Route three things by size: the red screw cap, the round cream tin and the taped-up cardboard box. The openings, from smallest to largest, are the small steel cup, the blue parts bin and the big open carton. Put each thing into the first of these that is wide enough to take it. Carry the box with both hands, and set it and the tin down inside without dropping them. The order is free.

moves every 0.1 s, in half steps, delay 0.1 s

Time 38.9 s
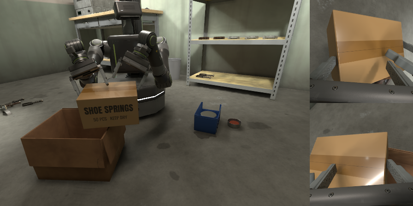C523 R432553416540576449409528470110e400561495 L464550426451582470413450505110e512563484

R415492513501510496500 L385492496498516501500
R415492513503510497500 L386492498499516502500
R416494515503510497500 L385494500501516502500
R418494518503510497500 L387496503501516502500
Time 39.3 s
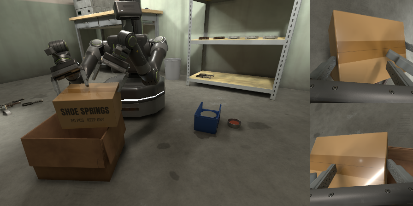C523 R410553418534578447406528480110e384562497 L442551425452584476412453512110e494557484

R424494518503510497500 L393494504501514502500
R435494516503508497500 L404492508501512502500
R457494512503504497500 L425492507499510502500
R479492508501502496500 L446494507499508502500
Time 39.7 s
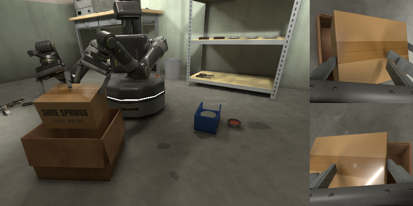C523 R392554420529580447405528490110e370562500 L425552425453587482412456516110e480549485

R498490506 L465492505
L478490504498504506500
hold
L486488506
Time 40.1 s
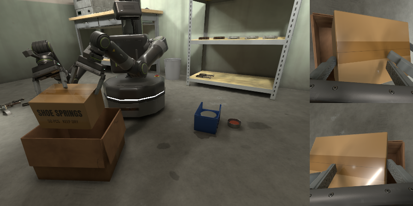C523 R387555421527581447404528492110e366561502 L420553425456588483411458518110e477545485

R516492501 L486492506498502506500
R517504499499498498500 L482506503496502499500
R517522499500500500500 L481526501496500493500
R518542497 L481546501498500493500
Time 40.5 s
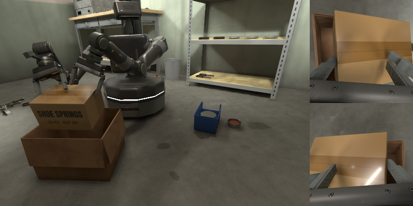C523 R387557421526581447404526493110e366562502 L419555425460590482409462517110e476545485

R518556497 L484560499497500497500
R518566497 L484570499498500499500
R518568497498496493500 L484572499498502501500
R518570497 L484572499498502501500
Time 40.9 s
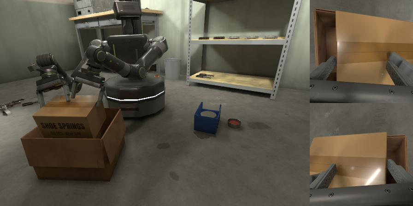C523 R387572420525581448404526494110e369570506 L419571423467592481406469516110e473551489

R518570497497496495500 L484572499498502501500
R518572495 L484574499499500502500
R516572494 L484574499499500502500
R516572494499498498500 L484572499
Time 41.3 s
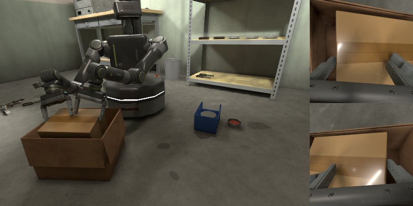C523 R387589419526581447404526493110e371578512 L419589422470593480405473515110e472557492

R516570494 L484570499497502503500
R518568495 L484568499
R518564495499498498500 L484564499499502504500
R518552495 L485550500
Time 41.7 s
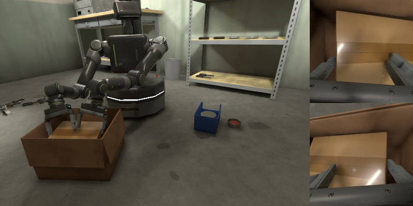C523 R387607418524581447403525494110e374584516 L418607421472594480404475515110e472560495

R518536497 L485534500
R517524499 L485522502
R517518499 L484514504
R519514499499498496500 L484512504
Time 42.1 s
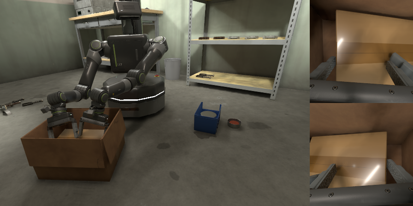C523 R387617417524582447403524494110e377586518 L418617421472594480404475515110e472559494

R519510499 L485508502
R519504499 L485500502
L486498504
R512502501 L493498504
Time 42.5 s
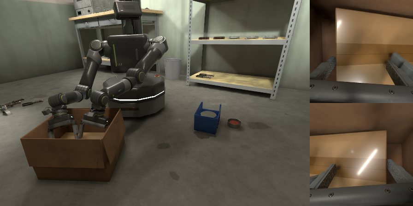C523 R387619417522582447403523494110e377587518 L418619421473594480404476514110e472558493

R506502502 L499498504
R499502502 L504498501
R495502503 L508498500
L508498500
